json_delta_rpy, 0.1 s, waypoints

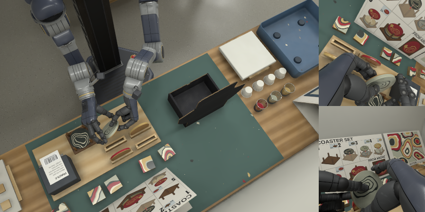R 551 -222 185, 68 32 -67, 65 -67 34, 96, tips 15 -12 123, 24 105 125, 6 106 125, -10 40 66, -22 39 60. L 554 -197 191, 4 -91 -42, -67 -33 67, 5, tips 15 -35 124, 23 -55 126, 6 -55 125, -10 -43 57, -22 -42 52. Base. Camera 888 -237 1211, -29 21 -93, 51 86 3

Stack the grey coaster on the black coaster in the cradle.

{"right": {"position": {"x": -0.2, "y": -0.2, "z": 0.0}, "thumb": {"thumb_x": 0.0, "thumb_y": 4.0, "thumb_z": 1.0}, "index": {"index_x": 0.0, "index_y": -5.0, "index_z": 1.0}, "middle": {"middle_x": 0.0, "middle_y": -4.0, "middle_z": 0.0}, "ring": {"ring_x": 0.0, "ring_y": -0.2, "ring_z": -0.4}, "little": {"little_x": 0.2, "little_y": -0.1, "little_z": 0.0}}, "left": {"position": {"x": 0.1, "y": 0.3, "z": -0.2}, "rotation": {"roll": -0.1, "pitch": -0.4, "yaw": -0.3}, "grip": 0.00, "thumb": {"thumb_x": -0.1, "thumb_y": -4.1, "thumb_z": -1.0}, "index": {"index_x": -0.7, "index_y": 3.4, "index_z": -1.2}, "middle": {"middle_x": 0.5, "middle_y": 2.0, "middle_z": -0.6}, "ring": {"ring_x": 0.0, "ring_y": 1.0, "ring_z": 1.8}, "little": {"little_x": 0.1, "little_y": 1.0, "little_z": 1.9}}, "base": {"forward": 0.2, "left": -0.3, "turn_left": 0.0}}
